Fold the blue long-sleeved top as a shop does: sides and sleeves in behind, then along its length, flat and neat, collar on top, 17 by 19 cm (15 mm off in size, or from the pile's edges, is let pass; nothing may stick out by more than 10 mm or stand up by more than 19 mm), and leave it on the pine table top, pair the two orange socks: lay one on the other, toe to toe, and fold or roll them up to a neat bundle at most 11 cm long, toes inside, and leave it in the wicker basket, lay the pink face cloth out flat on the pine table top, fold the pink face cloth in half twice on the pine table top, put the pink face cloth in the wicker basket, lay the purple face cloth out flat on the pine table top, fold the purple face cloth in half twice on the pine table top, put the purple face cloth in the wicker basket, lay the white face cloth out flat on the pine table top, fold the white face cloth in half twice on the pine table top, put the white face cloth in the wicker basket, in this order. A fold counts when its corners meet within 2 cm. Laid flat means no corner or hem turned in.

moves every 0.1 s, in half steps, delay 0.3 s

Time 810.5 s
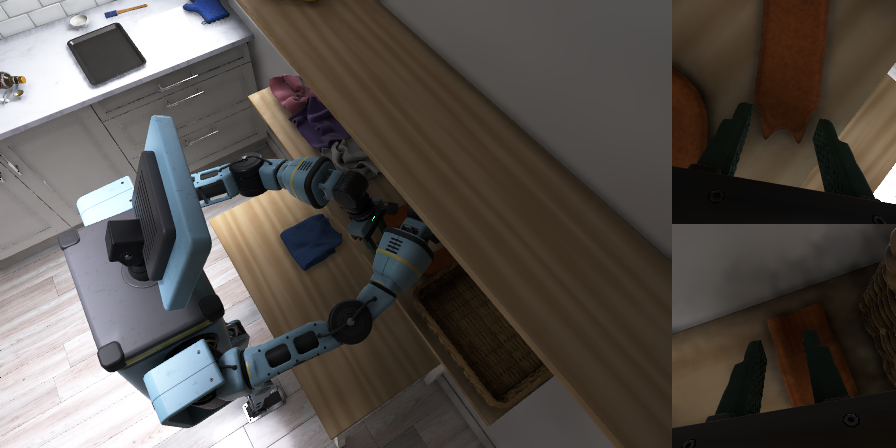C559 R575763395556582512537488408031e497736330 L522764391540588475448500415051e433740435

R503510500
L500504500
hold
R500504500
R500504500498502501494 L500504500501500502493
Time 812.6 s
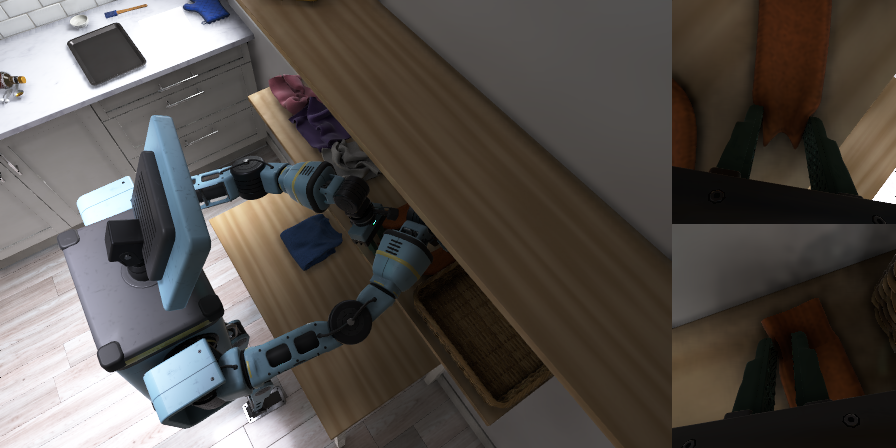C559 R576768395556582512536488408015e497739330 L522769390540588475447499415028e433742435

R503502500500500500496 L502502503500500500492
hold
R501502502500500500497
hold
R500502503500500500504
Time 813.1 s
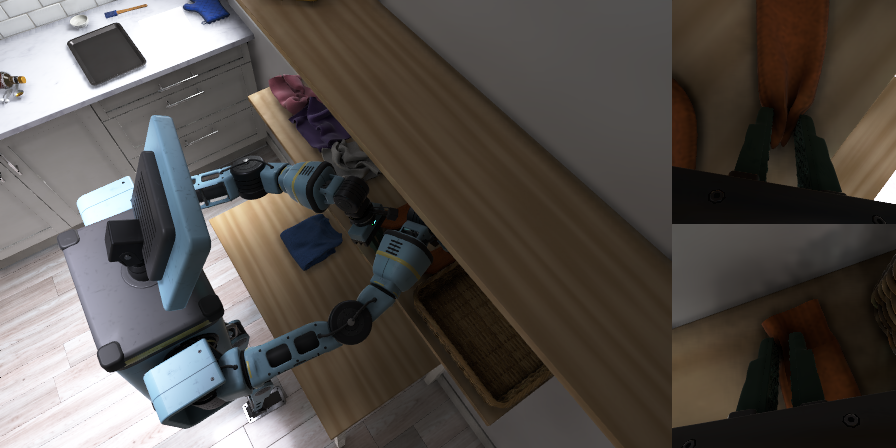C559 R576768395556582512536488408011e497739330 L522769391540588475447500415018e433742435

hold
R500502500
hold
hold
R501502502498500501497 L501502502500500500491
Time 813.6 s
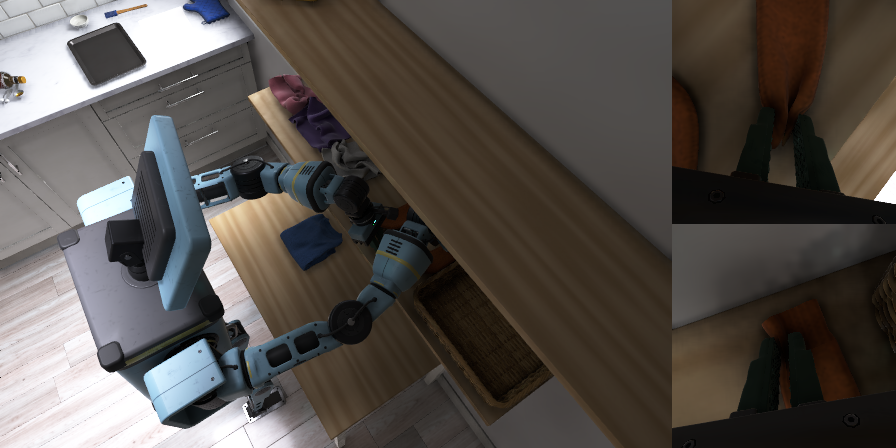C559 R576768395556582512536488408010e497739331 L522769391540588475448500415018e433742435

hold
R501502502500500500500
R500504500500500500504
hold
hold
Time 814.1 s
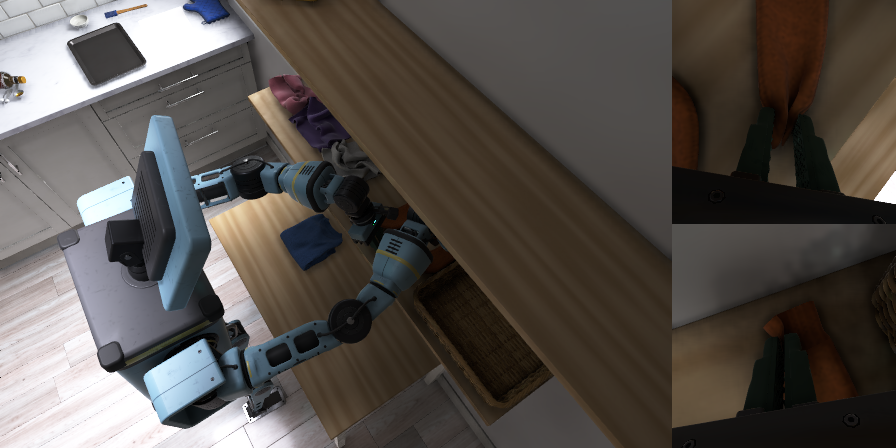C559 R576768395556582511536488408004e497739331 L522769391540588475447500415018e433743435

R503502500500500500497
hold
R501504502500500500505
R501504502500500500495 L501502502500500500495
hold
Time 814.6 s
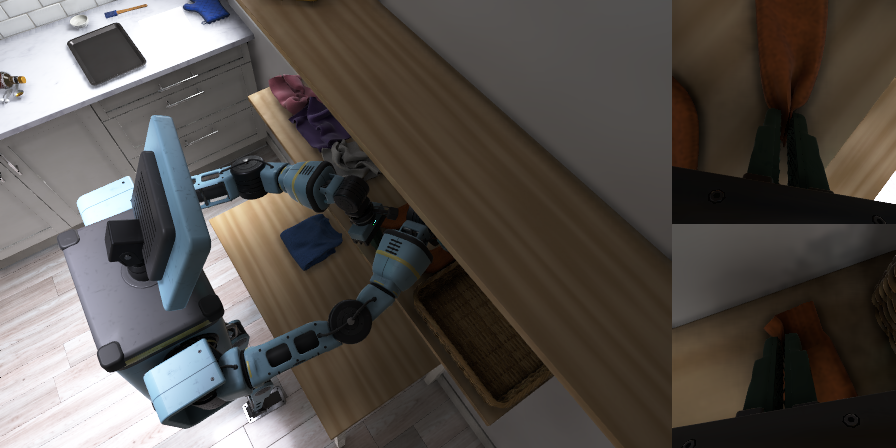C559 R576768395556582511536488408003e497739331 L522769391540588475447500415008e433743435

hold
hold
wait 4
R498486504e500486500 L498484504
R495468506e498476504 L495468506
R490456507e495474506 L489456505
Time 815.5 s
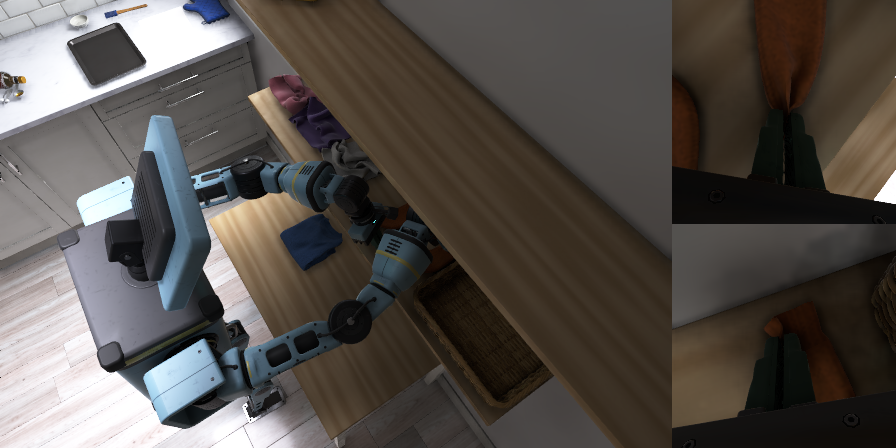C559 R576768395556582511536488408002e497739331 L522769391540588475447499415004e433743435

R484454509 L486456505
R481456511 L483456510e492470513
R481456514 L481456514
R475452516 L473450517
R467450519 L466450518
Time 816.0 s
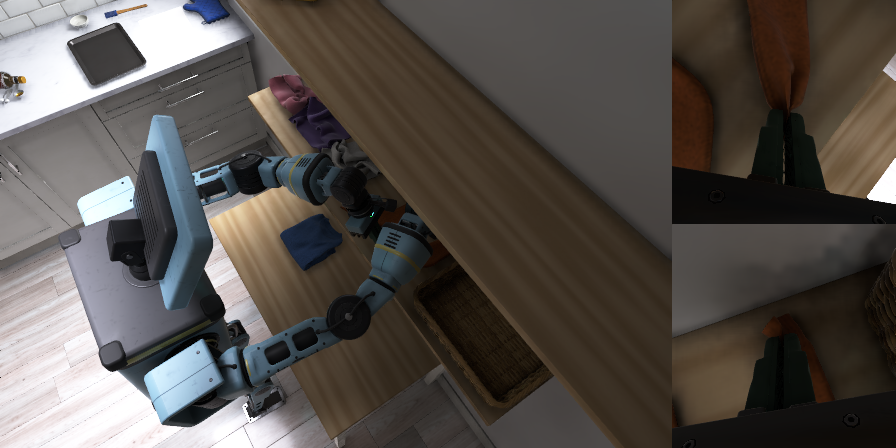C559 R574760397556582511536488408002e497733332 L520761392540588475447500415004e432738437

R463450520 L464450519
R461456518 L463456520
R463466520 L463466520
R467476522 L465474520501498502500
R467482522 L468482521
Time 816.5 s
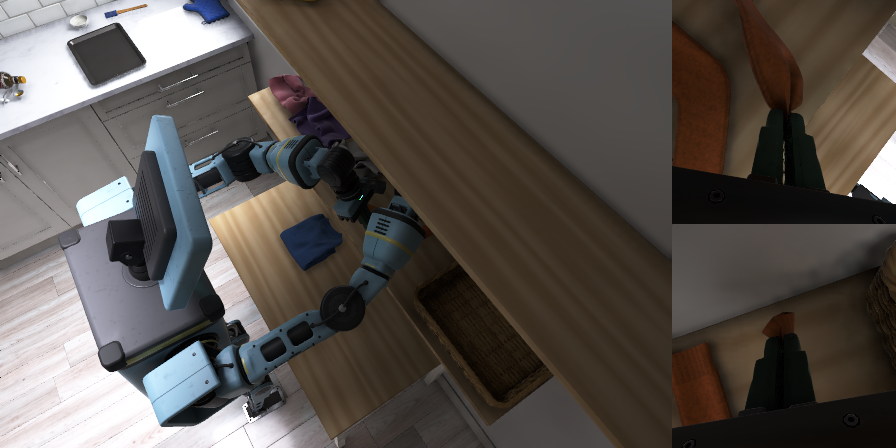C559 R566746401556582511536488408002e494727335 L512747397540588475447500415004e428732444

R469486518 L470486520500500500500
R481492511 L481494511
hold
hold
hold
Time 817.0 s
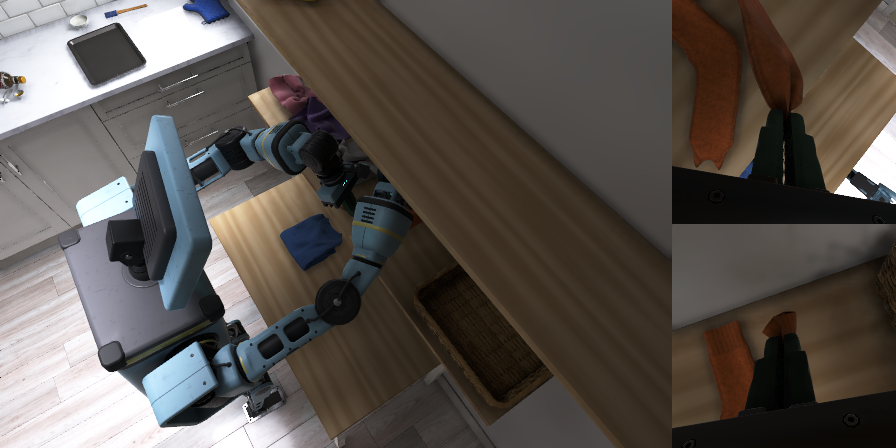C559 R556739407556582511536488408002e492723337 L503740403540588476448500415004e424730452

L500500500
hold
hold
hold
hold
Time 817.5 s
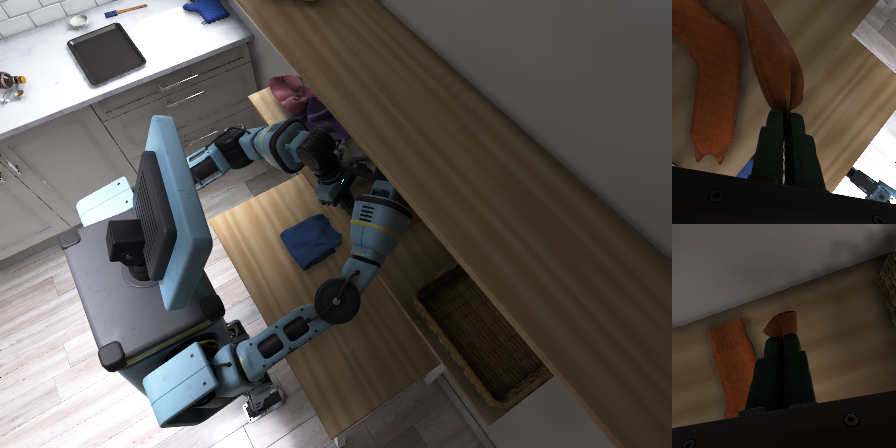C559 R555739407556582511536488408002e491723338 L502740403540588475448500415004e423730452

hold
hold
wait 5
R501504522504494502500 L497504527
R502510543507488502500 L497508550
R502518543508488501500 L497518550
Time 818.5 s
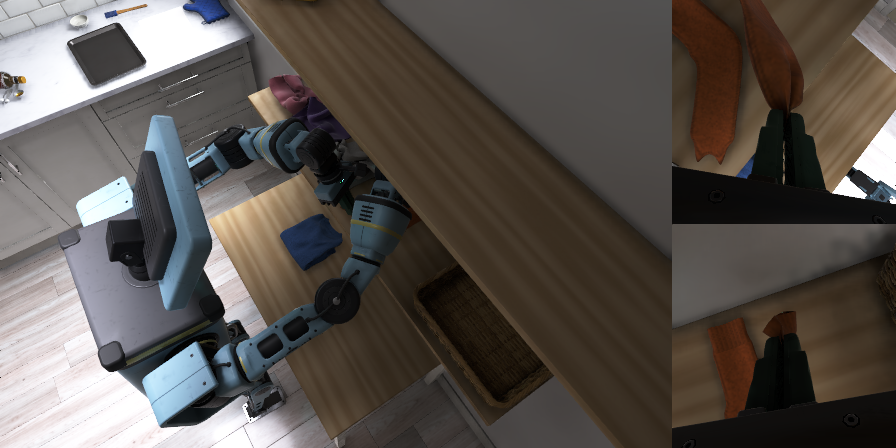C559 R555739407556582511536488408002e491723338 L502740403540588475448500415004e423730452

R499526533508488501500 L499526536
R500532524507488502500 L500532527
R500532527507490502500 L499534526
R498532534507492502500 L496534532e483516525
R495534538507492502500 L497532540
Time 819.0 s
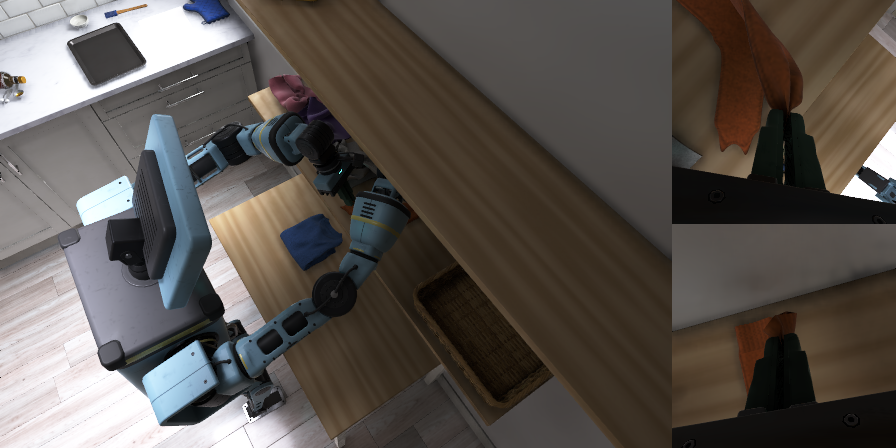C559 R555744416553582522546494411002e490725342 L501744413540588475448500415004e420734458

R496536535504494502500 L497534537
R500538530503496500500 L498540528
R499538523 L499540523
R499538518 L500540520
R501536514 L499536513
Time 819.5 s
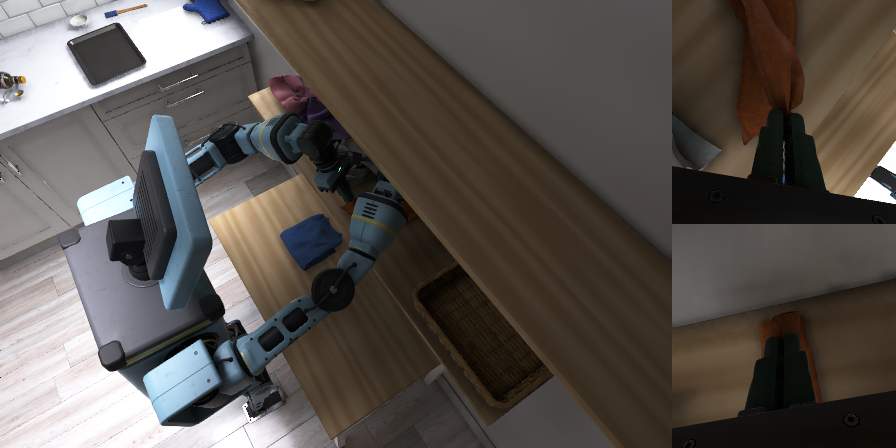C559 R555754425549582529552499414002e488730347 L501754422540588475448500415004e416740464

R500534510 L499534508
R499530506 L499530506
R500526503 L500526503
R500514500 L500512503
hold
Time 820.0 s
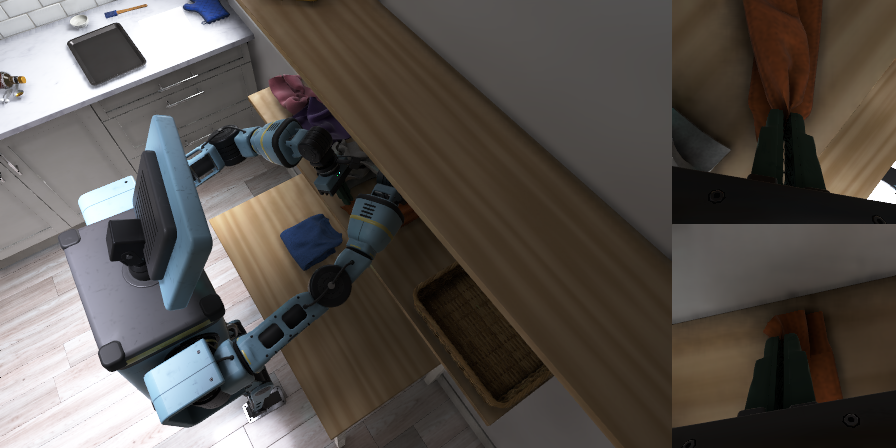C559 R555764430549582530552500415002e486735350 L500764426540588475448500415004e413746467

L500500500
hold
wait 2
R500480493e504482492 L500480493
R501458484 L501460484
R501446477 L501448477
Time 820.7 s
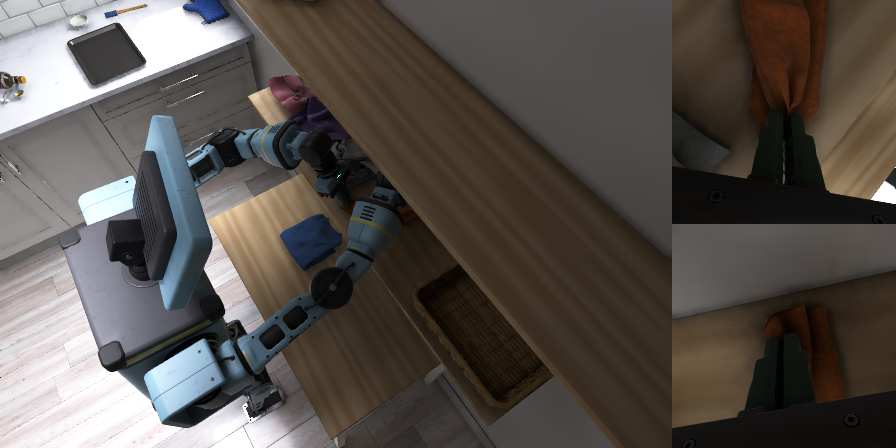C559 R555766430549582530552500415002e487737350 L501766427540588476448500415004e412748467

R501452474 L501450474
R504446472 L504444472
R504442468 L504442468
R502446462 L503446463
R502452459 L502452462
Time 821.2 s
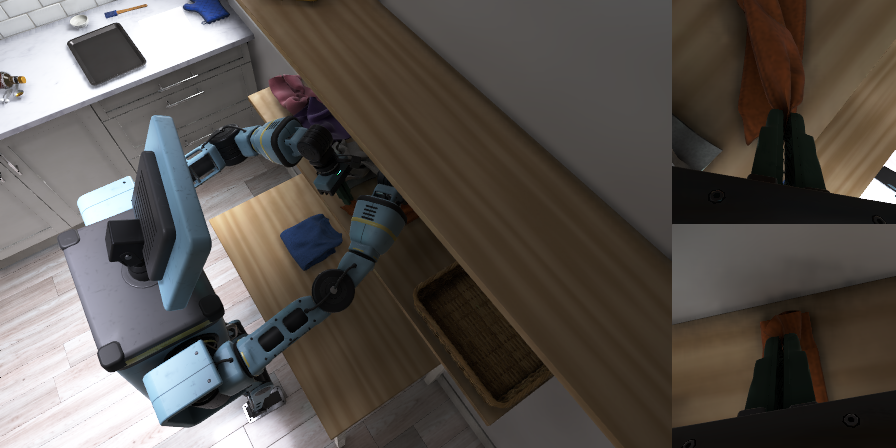C559 R555756425549582530552500415002e489732346 L501756422540588476448500415004e415742465

R502462462 L503460460
R504474468 L502474466
R502500479 L502500479e504492492
R500522490 L500522490
R500536500 L500534500
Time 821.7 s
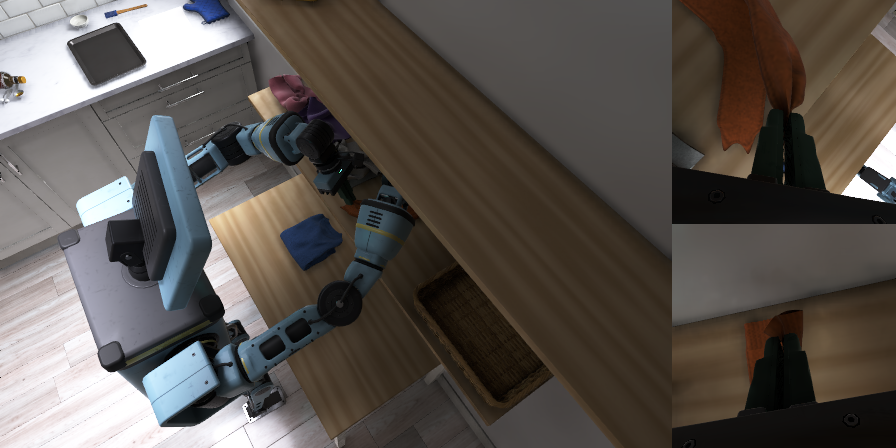C559 R555742415549582530552500415002e493726337 L501743412540588476448500415004e420733457

R500536507 L500536507
R499534518 L497534517
R498532524 L498534524
R497522517 L499520518
L499506506
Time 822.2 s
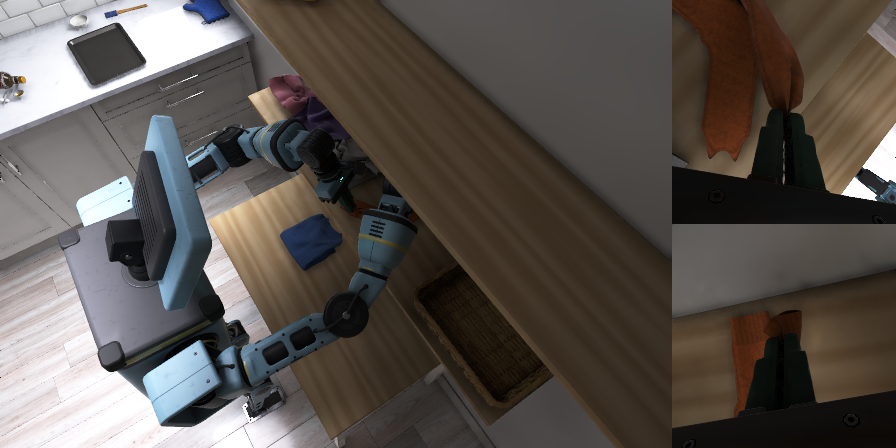C559 R556746413549582530552500415002e495730333 L502747409540588475448500415004e420736458

hold
L500500497
hold
hold
L501500502
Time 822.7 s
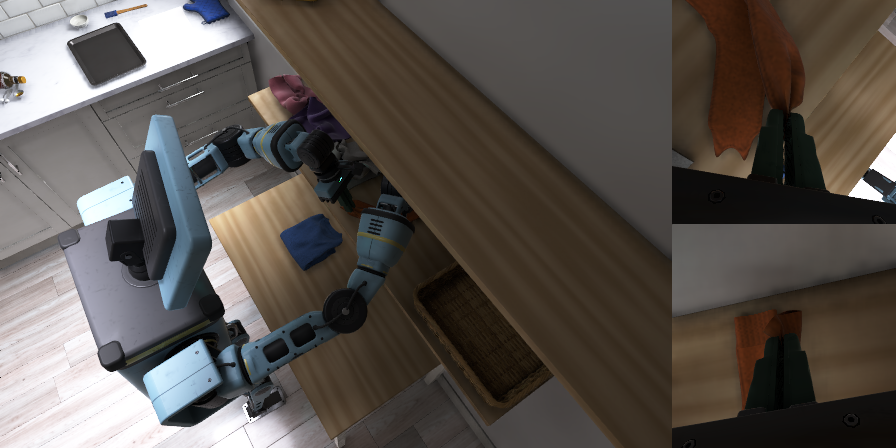C559 R556752416549582530552500415002e495732335 L501752413540588475448500415004e419739460

L501500502
hold
hold
R499516513 L498514511
R499530523 L499530523
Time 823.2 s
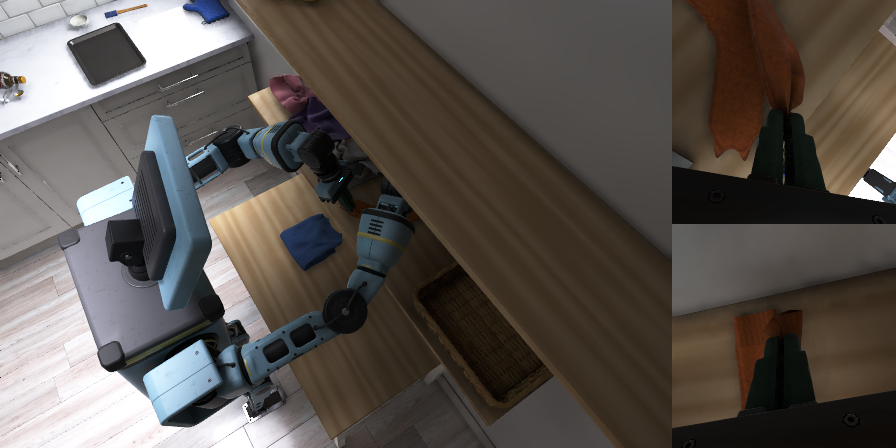C559 R556752416549582530552500415002e495732335 L501752413540588475448500415004e419739460

R498536528 L498536528
R498530528 L497532527
R497528527 L499528526
R498526524 L498526524
R499524523 L498524524
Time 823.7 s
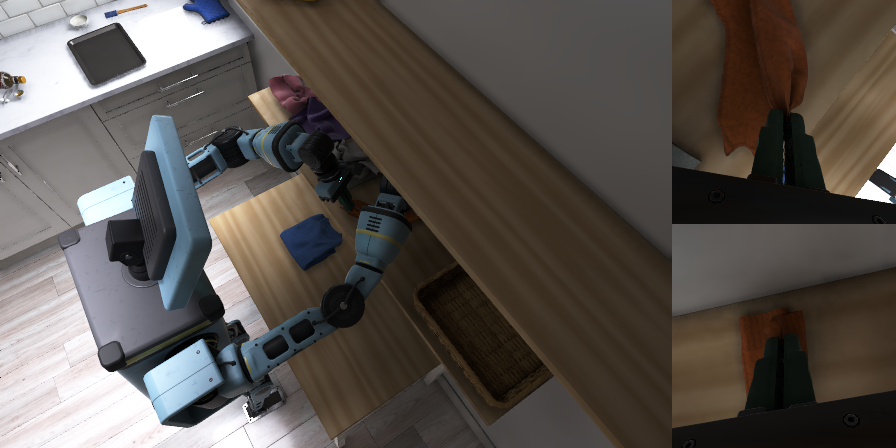C559 R555758421549582530552500415002e493734339 L501758418540588475448500415004e417743462

R498520521 L499522523
R497518520 L500518520
R497514517 L499514516
R500508510 L499508508
L500502503
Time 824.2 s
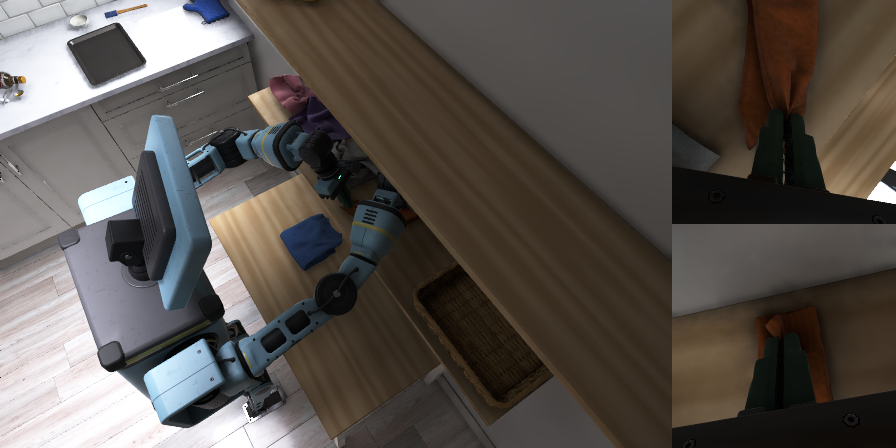C559 R555764427549582530552500415002e489736346 L501765425540588475448500415004e414747466

hold
hold
hold
hold
hold
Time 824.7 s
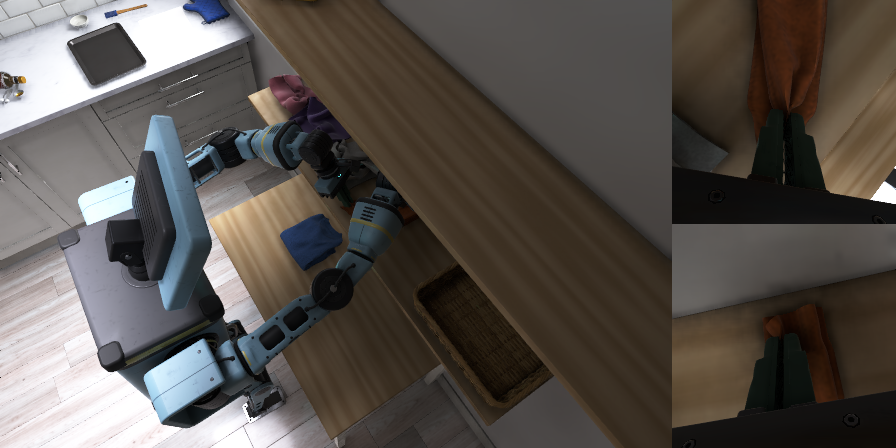C559 R555766429549582530552500415002e487737349 L501766426540588476448500415004e412748467

L500498497
hold
L500500500
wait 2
R500500503500500500510 L500500500500500500510
R498500504500500500514 L500500500500500500516
R496500505
R496500505500498500508 L500500500500500500511
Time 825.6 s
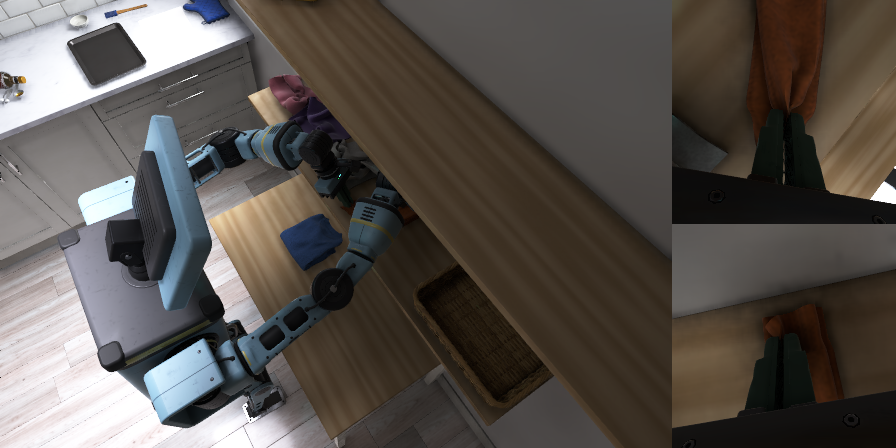C559 R555766429549582530552500415002e487737349 L501766426540588476448500415004e413748467

R496498505
R496496505 L500496500500500500507
R496488505 L499486498
R495478504 L497476500500500500507
R491468501 L496470501
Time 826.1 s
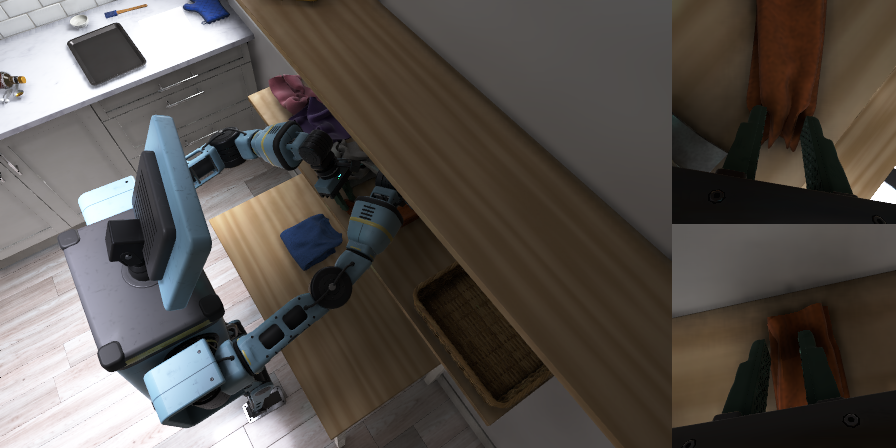C559 R554766430549582530553500415024e486737350 L501766426540588475448500415030e413748467

R488464497500500500503 L495464504
R480464490498498504500 L490464507501488502500e496472505
R472468478498494507500e525484462 L481470511502478503500
R457468465498492507500 L469472518502474503500
R445468451495492506503 L460472524501472504496
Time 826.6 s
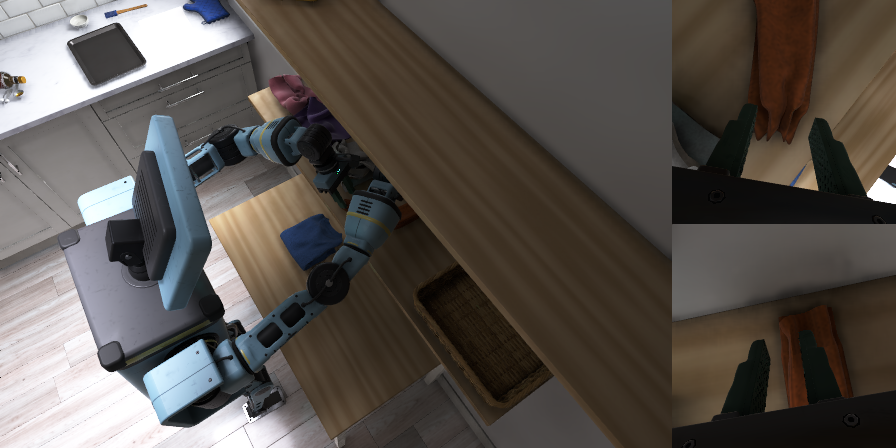C559 R552759431549582530553500415027e485733351 L500759426540588475448500415044e413745466

R438474446495492506500 L454476526501472504500
R434480447496492508500 L456480527502472506497
R434486447493492510500 L457482526502474506500
R433488445489490513500e516494454 L460484524500478507497
R428490441489490513500e514494455 L460486524500478507500
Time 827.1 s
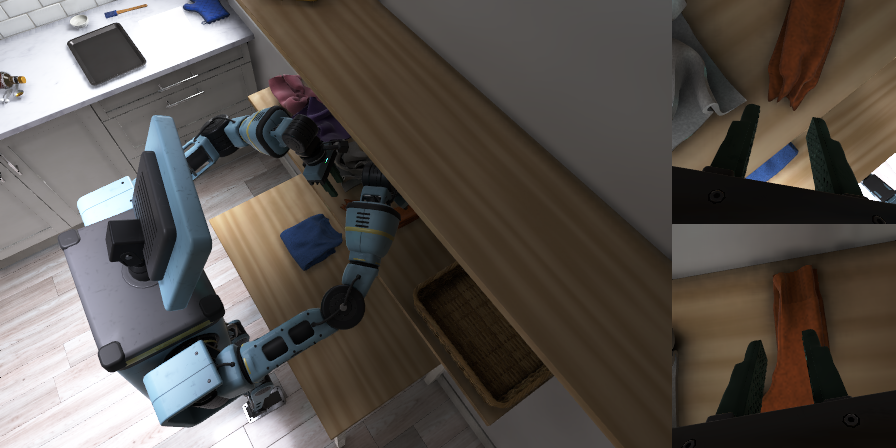C559 R541751422543585530558500418030e494731335 L492752431542590485468500405040e408739471

R421492439489490513504e513498456 L459488522501478509497
R418494436489488513500e512490452 L458490523501478509500e475474516
R422496438489490513500e508474447 L462492523500480507500e470468517
R449500461493494510500e502478466 L476496515501488504500e480478510
R481500487e499490488
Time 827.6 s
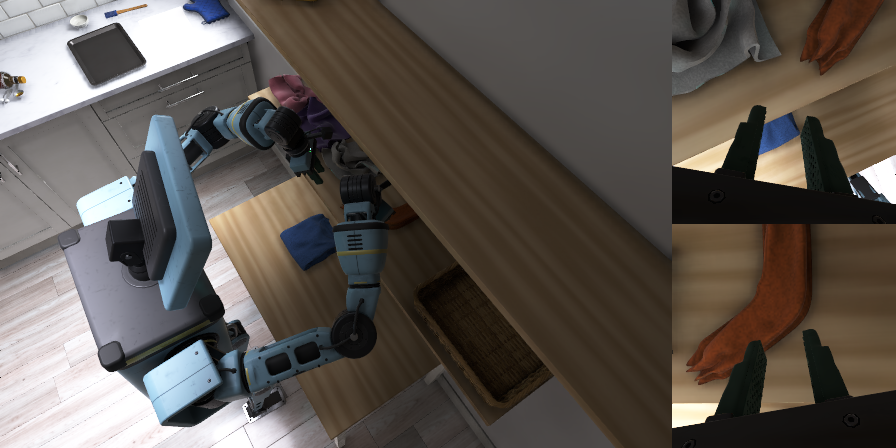C559 R520747405532591527565500424035e500731321 L479747438538593497493500400030e402736476

hold
R503502500 L503502500
hold
hold
R499498498 L499498498
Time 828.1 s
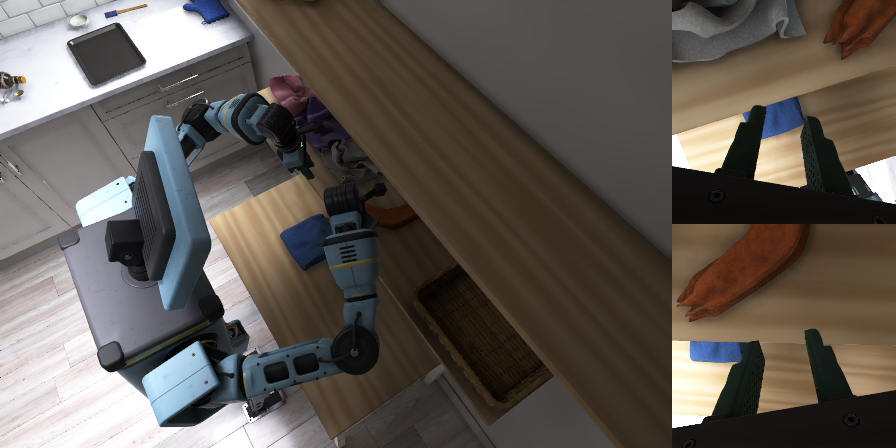C559 R509746396525594524569500428034e501728314 L474747441534594501502500400030e397731478

R499498498 L499498498
hold
hold
R498500501
hold
R494506519499494498500 L493500518500498500489
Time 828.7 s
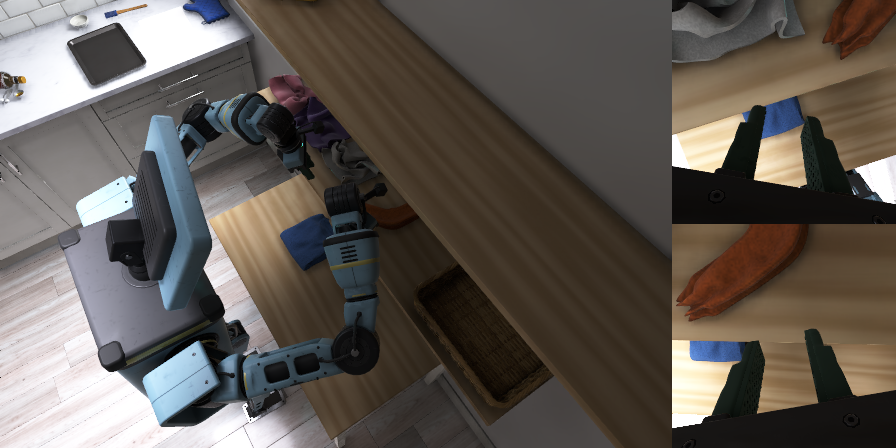C559 R509746396524594524569500428034e501727314 L474746441534594501502500400030e397731478

R483514552498486497500 L480500547
R474520573496478498500 L471502566498500501484
R473522574496476498500 L471502566
R477524566496476498500 L479500550500500500492
R481524556498478497500 L488498528
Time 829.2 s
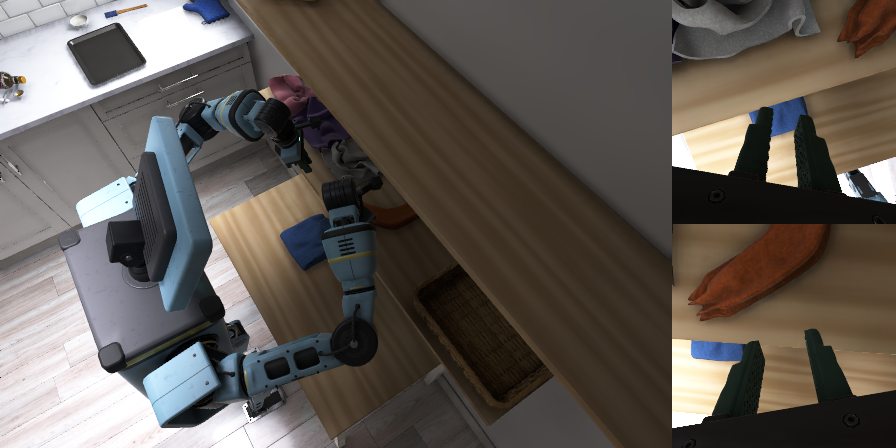C559 R506748403524594524574499433034e500728318 L471746447534594501503500400013e394732480

R485526551498480497500 L492500513
R485530548498484497500 L496500505
R486532545498486497500
R488534538498486497500
R493532528499488498500e493508518
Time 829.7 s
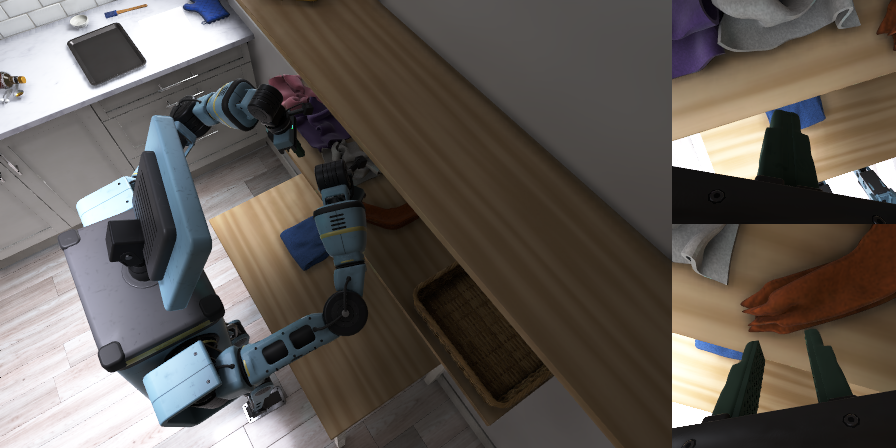C559 R501755420520595525586495450034e495730333 L467746457534594501503500400000e387734484

R497528512499492498500
R500524503
R499524498500498500500
R502522499
R500522500
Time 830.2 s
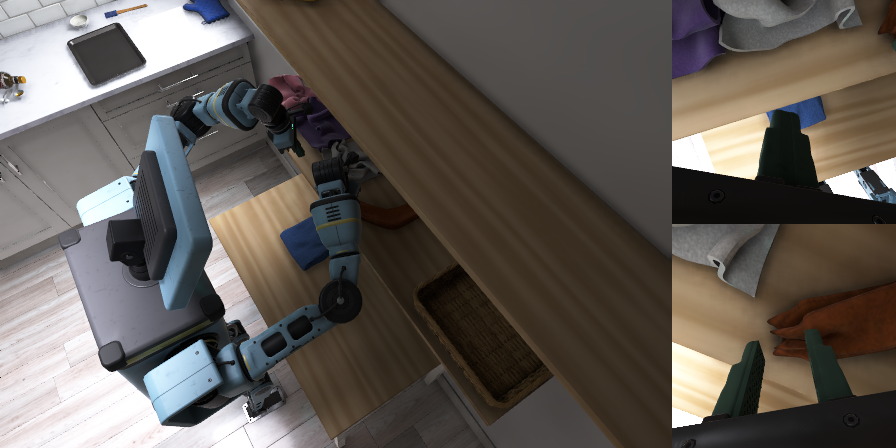C559 R498764428520595525591492459034e492733340 L467746457534594501503500400000e387734484

R500516500
hold
hold
hold
hold
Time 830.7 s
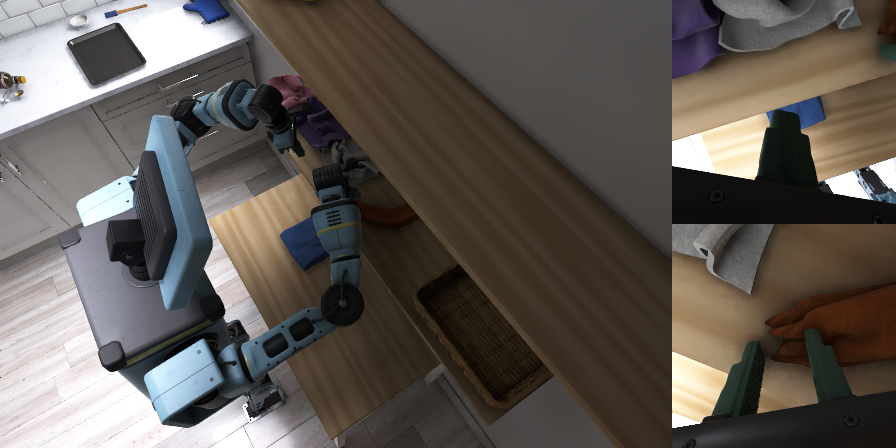C559 R498769428520595525591492460034e493736339 L467746457534594501503500400000e387734484

R501502502 L501502502
hold
L501502502
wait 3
R504502499500500500494
R506502498500500500488
R506502498
R503502498500500500495
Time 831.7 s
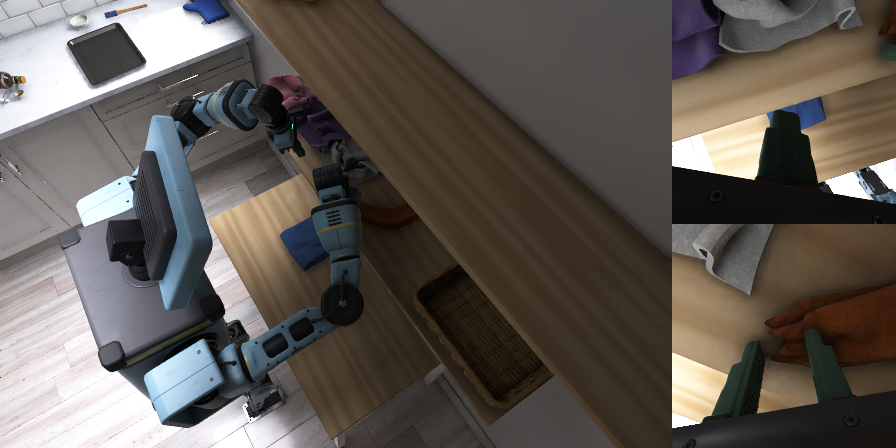C559 R498769428520595525591492460034e493736339 L467747457534594501503500400000e387734484

R503502498
R504502499500500500494
R506502498
R506502498498500501497
R506504498
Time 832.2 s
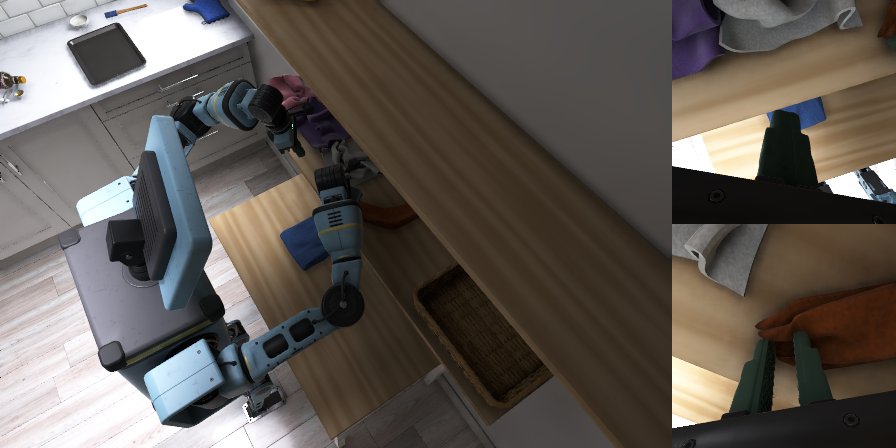C559 R500769427520595525591492460017e494736339 L467747457534594501503500400000e387734484

R504504499500500500495
R505504496
R503504498
hold
hold
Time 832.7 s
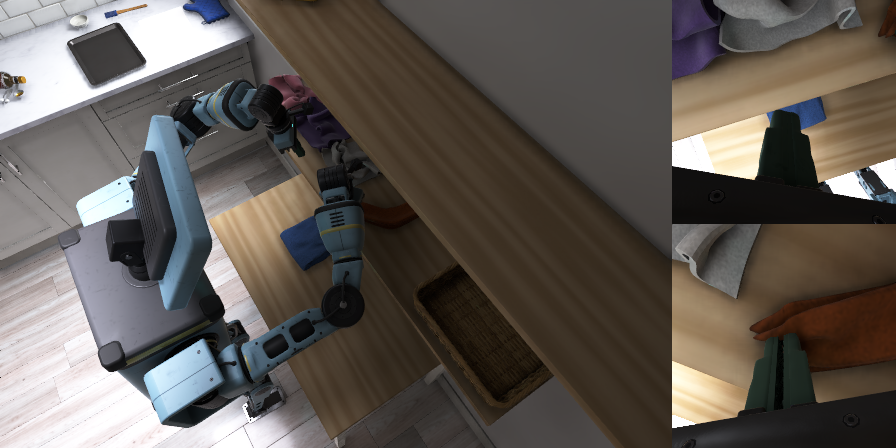C559 R501769427520595525591492460002e494736339 L467747457534594501503500400000e387734484

hold
R504492499500496497500
R504478499499492496500
R506470501498492494500
R506468501500490493500
R508472501500490493500
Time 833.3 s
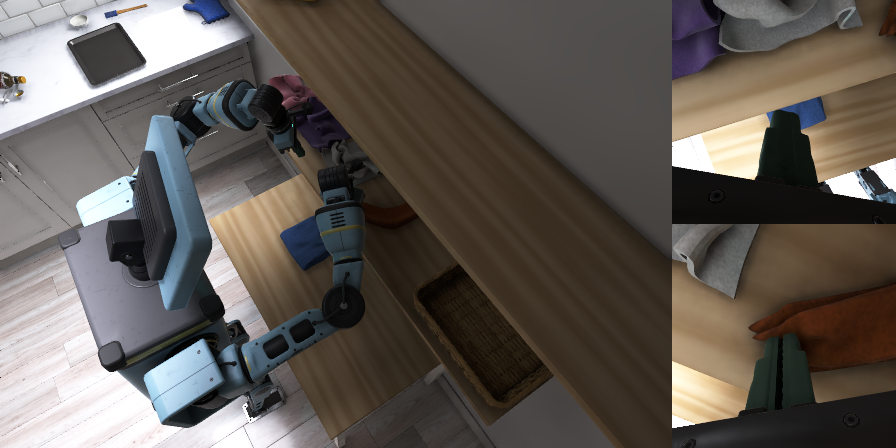C559 R502768426520595525592491461002e494736338 L467747457534594501503500400000e387734484

R512474499501492494500
R507484500500496497500
R503496500
hold
hold
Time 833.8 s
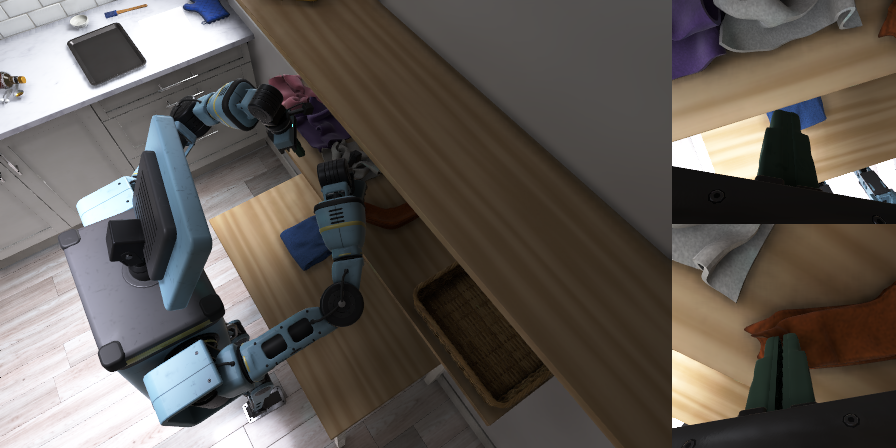C559 R504760426523593527594485469002e493732338 L467746457534594501503500400000e387734484

R514480499499492496500
R529460499499486491500
R536456498500486490500
R540462501500486490500
R546466501499486488500
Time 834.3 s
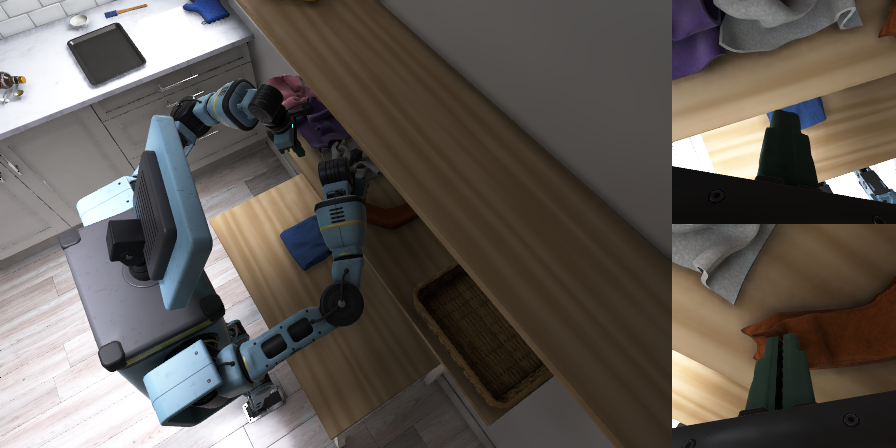C559 R505758426524593527594484472002e493731338 L467747458534594501503500400000e387734484

R550468501499486488500
R552476499500486490500e494480499
R553480498500486490500e496484501
R554484500500486490500e495490504
R556492499497486490500
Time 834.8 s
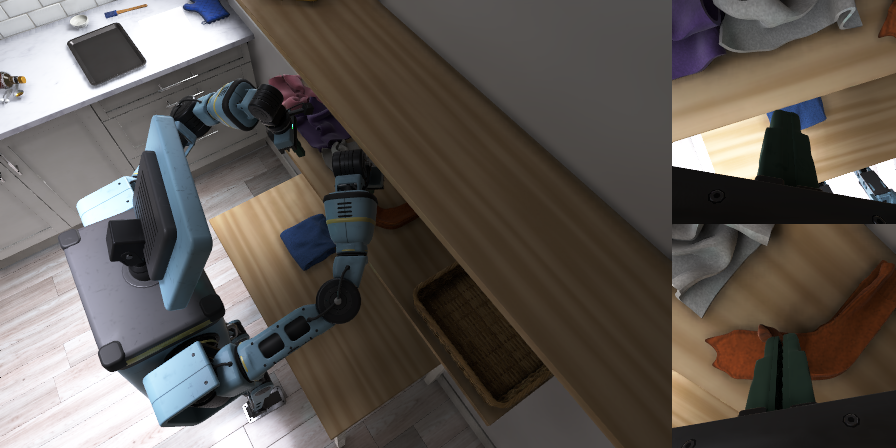C559 R516748426529591530595475484002e492725339 L467746457534594501503500400000e387734484

R557494500499486488500
R557500500500486490500
R554506500500486490500
R554508500499486488500
R552514499499488488500
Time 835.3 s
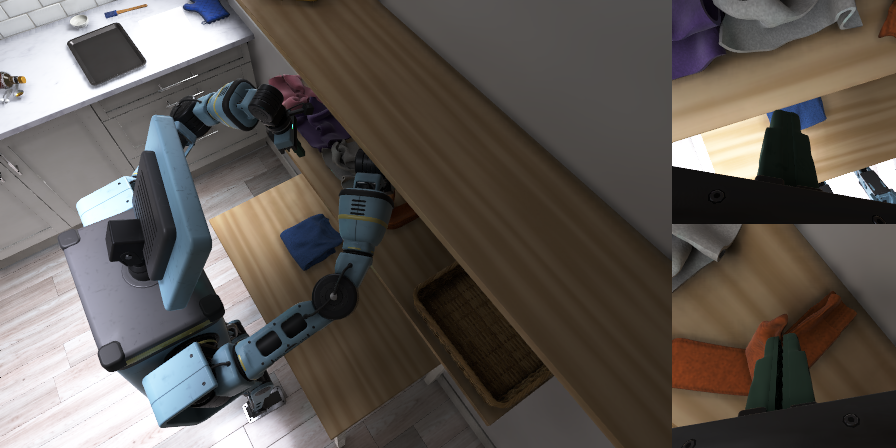C559 R532744426533588533594466498002e490722340 L467747458534594501503500400000e387734484

R549520499500488490500
R544526500500486490500
R540528501500486490500
R533530501499488491500
R527532500499488491500
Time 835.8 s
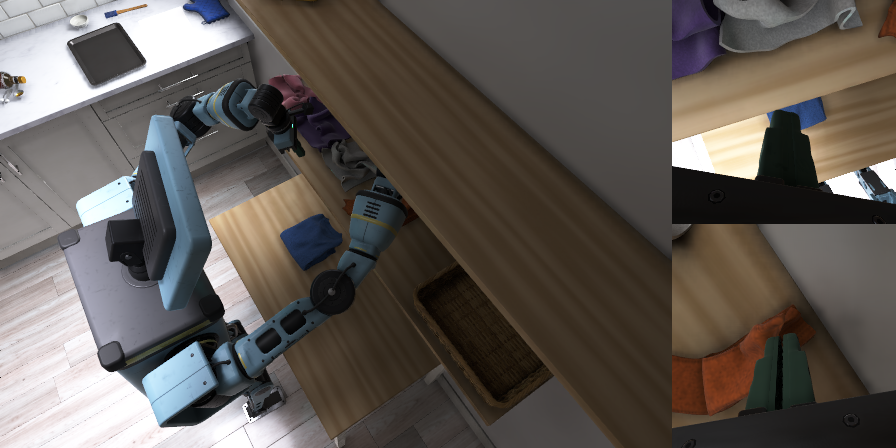C559 R545746426536586537590458509002e489725343 L467746457534594501503500400000e387734484

R522532499500488490500
R516530498500490493500
R512530499501490494500
R508528501501490494500
R506530501498490494500
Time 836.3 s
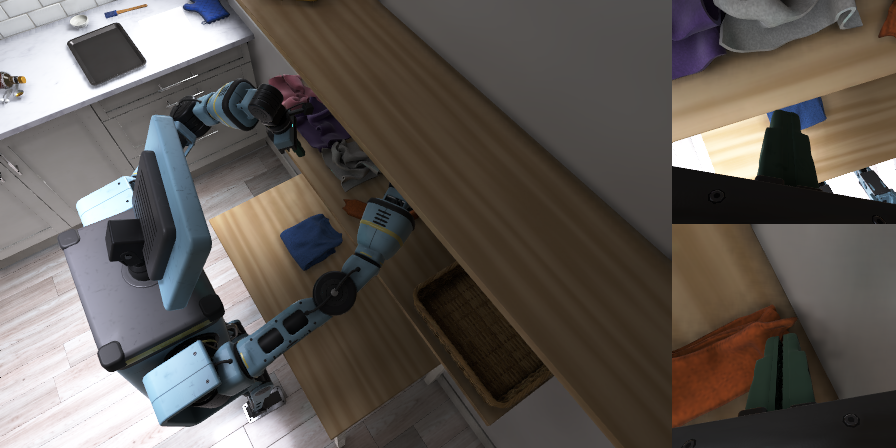C559 R555754426539583541584450521002e490730343 L467747458534594501503500400000e387734484

R503526500498492494500
R500516500
R502504499502498499500
hold
R500502500500500500500
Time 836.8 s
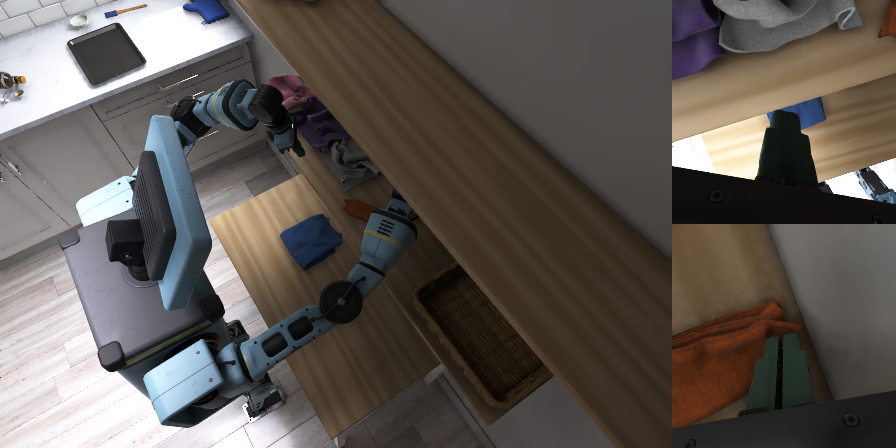C559 R557762426539581544579446529002e493735340 L467747457534594501503500400000e387734484

hold
hold
R500500500500500500510
R499498498500500500507
hold
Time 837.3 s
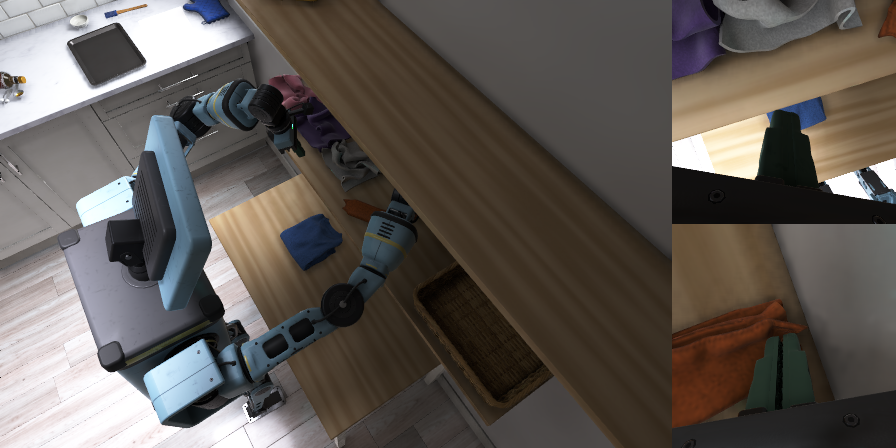C559 R558764426540580545578445530002e493736339 L467747457534594501503500400000e387734484

R500500500
hold
hold
hold
hold
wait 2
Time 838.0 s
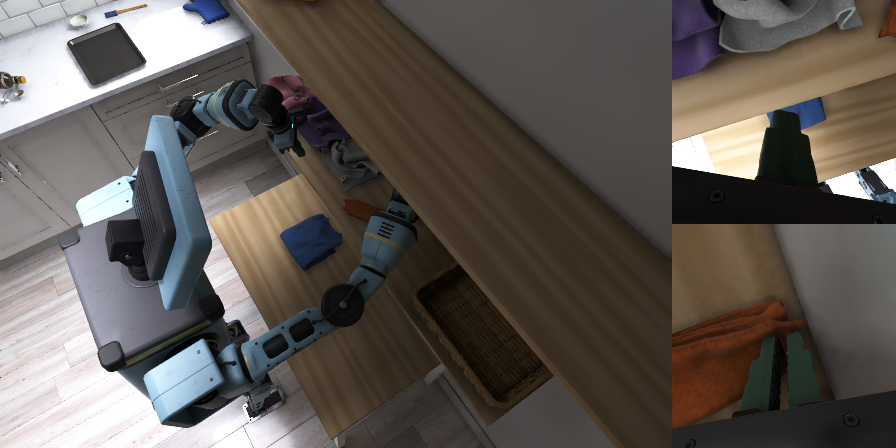C559 R558764426540580545578445530008e493736339 L467747457534594501503500400000e387734484

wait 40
R500500500500500500507
R499500498
R496496498500500500505
R494484495
R491472491
R489464488e506476481
R485462486500502503504
R477468489500508507500
